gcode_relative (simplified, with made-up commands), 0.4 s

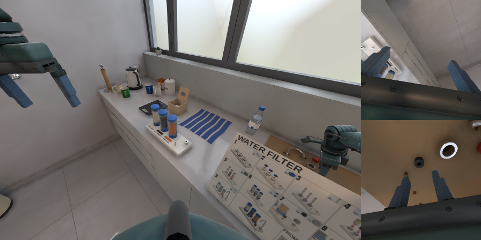R 394 -651 77, -19 -18 -96, 69 -73 0, 42. L 379 316 454, 0 0 -100, 0 100 0, 110. Base. Camera 115 -1 600, 79 -1 -62, -1 -100 0

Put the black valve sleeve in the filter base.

T1 G91 G1 X-1.0 Y0.1 Z-35.7
